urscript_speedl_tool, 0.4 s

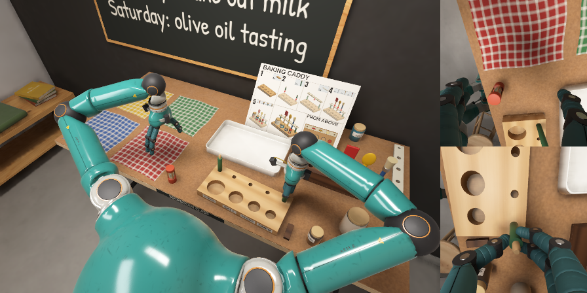R 229 732 508, 0 100 4, 46 -4 89, 5, tips 0 -12 144, 12 11 146, -12 8 146. L -208 673 700, 0 100 -1, 65 1 76, 126, tips 0 75 145, 12 -74 147, -12 -74 147. Base. Camera 828, 0 71 70, 100 0 0

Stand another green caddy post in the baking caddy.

speedl(in_tool([0.002, 0.000, -0.008, 0.00, 0.00, 0.00]), a=5) # right
rq_move(238) # right
set_thumb([0.000, -0.068, 0.035]) # right
set_index([0.000, 0.061, 0.028]) # right
set_middle([0.000, 0.053, 0.023]) # right
speedl(in_tool([0.000, 0.000, 0.000, 0.00, 0.00, 0.00]), a=5) # left
rq_move(0) # left
set_thumb([0.000, 0.000, 0.000]) # left
set_index([0.000, 0.000, 0.000]) # left
set_middle([0.000, 0.000, 0.000]) # left
set_base([0.000, 0.000, 0.000])
